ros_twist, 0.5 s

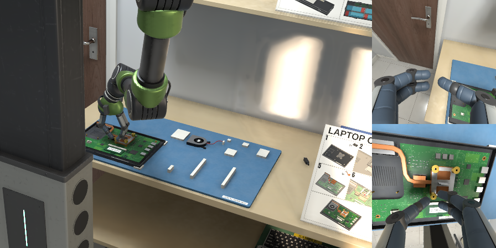R 437 111 902, 3 -16 -99, 15 -98 16, 14, tips 0 -16 145, 12 15 146, -12 15 146. L 461 371 1152, 71 15 -68, 18 -98 -2, 12, tips 0 15 129, 12 -14 130, -12 -14 131. Base. Camera -997 -737 1854, 82 33 -47, 41 -91 7

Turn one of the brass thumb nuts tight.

right_twist: {linear: {x: -0.001, y: -0.001, z: -0.011}, angular: {x: 0.00, y: 0.01, z: 0.00}}
right_gripper: {position: 0.015}
right_thumb: {thumb_x: 0.000, thumb_y: 0.000, thumb_z: 0.000}
right_index: {index_x: 0.000, index_y: 0.000, index_z: 0.000}
right_middle: {middle_x: 0.000, middle_y: 0.000, middle_z: 0.000}
left_twist: {linear: {x: 0.000, y: 0.000, z: 0.000}, angular: {x: 0.00, y: 0.00, z: 0.00}}
left_gripper: {position: 0.013}
left_thumb: {thumb_x: 0.000, thumb_y: 0.000, thumb_z: 0.000}
left_index: {index_x: 0.000, index_y: 0.000, index_z: 0.000}
left_middle: {middle_x: 0.000, middle_y: 0.000, middle_z: 0.000}
cmd_vel: {linear: {x: 0.000, y: 0.000}, angular: {z: 0.000}}
